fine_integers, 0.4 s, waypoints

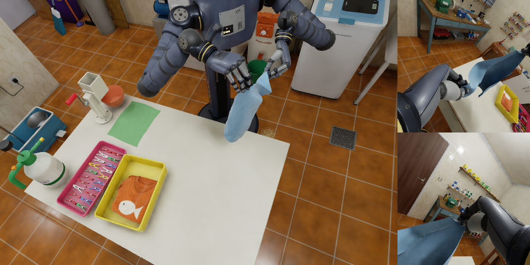R 582 -170 1341, 55 33 -77, 69 33 64, 0, tips 14 45 124, 22 50 126, 5 52 126, -12 46 122, -28 49 110. L 466 -23 1210, 13 -88 -46, -93 -27 25, 0, tips 15 -43 124, 22 -52 126, 3 -44 124, -13 -47 122, -28 -49 109. Base. Camera 1020 -429 1879, -53 9 -84, 36 93 -12
58188,-17029,134087,14119,22899,8697,0,1418,4529,12360,2206,5036,12571,469,5197,12559,-1211,4641,12178,-2804,4938,10959,46575,-2255,120955,18278,-11610,8693,0,1463,-4263,12429,2224,-5169,12611,328,-4435,12398,-1275,-4704,12176,-2761,-4928,10938,0,0,0

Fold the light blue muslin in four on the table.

59075,-22532,131524,14097,22952,8661,0,1974,7717,10587,1855,2987,11584,498,4115,12001,-1213,4641,12181,-2796,4936,10960,44768,-5958,121714,19539,-11406,7498,0,1998,-7700,10481,1839,-2873,11507,493,-3674,11927,-1275,-4698,12177,-2767,-4922,10938,0,0,-1
